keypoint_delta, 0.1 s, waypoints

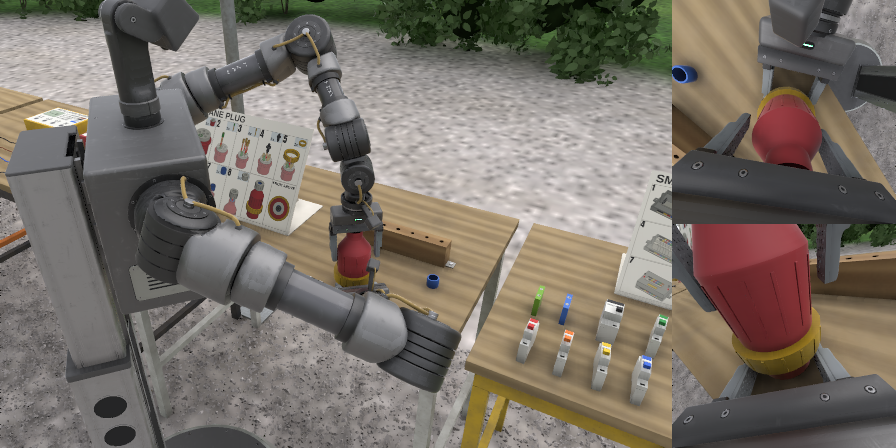R 43 808 1015, -16 37 91, 98 0 17, 69. L 44 720 1028, 0 100 0, -99 0 -16, 90. Base. Camera 1684, 0 53 85, 100 0 0

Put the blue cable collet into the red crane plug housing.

R499498500509501503496501498 L499466500501500499501500500 B500500500
